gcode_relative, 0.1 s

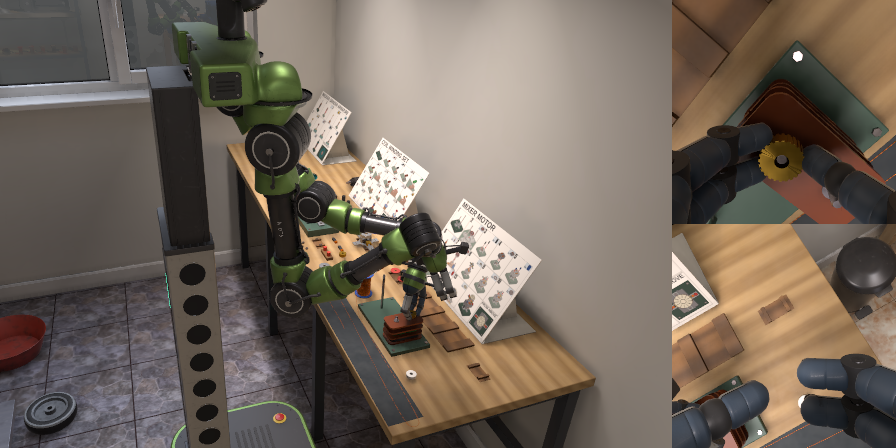R 475 -334 285, 41 -13 -91, -41 -91 -6, 16, tips 0 -17 129, 12 16 131, -12 16 131. L 478 -162 93, 1 0 -100, -79 -61 -1, 17, tips 0 18 144, 12 -16 146, -12 -17 145. Base. Camera -198 -1322 1074, 31 83 -47, 94 -34 3

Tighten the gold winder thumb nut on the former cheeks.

T1 G91 G1 X0.0 Y0.0 Z0.0 A0.0 B0.0 C0.0 S15.7
T2 G91 G1 X0.0 Y0.0 Z0.0 A0.1 B0.1 C-2.5 S3.1
T2 M100 (thumb) 0.0 6.1 1.6
T2 M100 (index) 0.0 -5.0 2.0
T2 M100 (middle) 0.0 -4.5 1.5
